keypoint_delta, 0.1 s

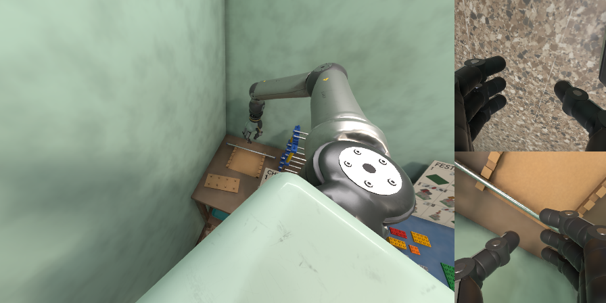R 150 669 631, 3 100 1, -96 3 -29, 21, tips 0 -20 145, 23 18 147, 0 18 147, -23 18 146. L -76 1091 -469, 2 91 -41, 25 39 88, 50, tips 0 34 145, 23 -33 147, 0 -33 147, -23 -33 147. Base. Head -41 52. Camera 1615, 0 78 62, 100 0 0

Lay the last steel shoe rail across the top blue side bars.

R503527504487501509504500492t500500500i500500500m500500500r500500500 L500500500501502504499498496t500500500i500500500m500500500r500500500 B500500500 E500500
